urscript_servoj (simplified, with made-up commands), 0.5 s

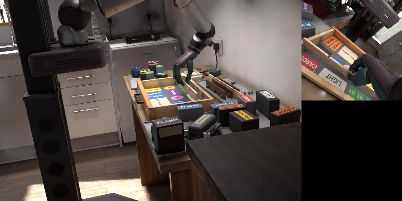R joints 19 76 47 77 143 -84 35, 474 65 835, -1 -3 -100, -100 2 1, 1, tips 16 40 124, 21 56 125, 4 55 125, -12 55 121, -27 53 110. Torso joints 748. Base. Camera 68 -1181 1195, 19 93 -31, 97 -23 -10
servoj([0.3281, 1.3246, 0.8180, 1.3434, 2.4925, -1.4658, 0.6167])
rq_move(252)
set_thumb([0.016, 0.040, 0.124])
set_index([0.021, 0.056, 0.125])
set_middle([0.004, 0.055, 0.125])
set_ring([-0.012, 0.055, 0.121])
set_little([-0.027, 0.053, 0.110])
set_torso([0.748])
set_base([0.000, 0.000, 0.0000])

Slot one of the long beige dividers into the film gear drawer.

servoj([0.3116, 1.3894, 0.7914, 1.3082, 2.4653, -1.4301, 0.6054])
rq_move(254)
set_thumb([0.019, 0.064, 0.113])
set_index([0.020, 0.042, 0.119])
set_middle([0.004, 0.049, 0.122])
set_ring([-0.012, 0.052, 0.120])
set_little([-0.027, 0.052, 0.110])
set_base([0.000, 0.000, 0.0001])
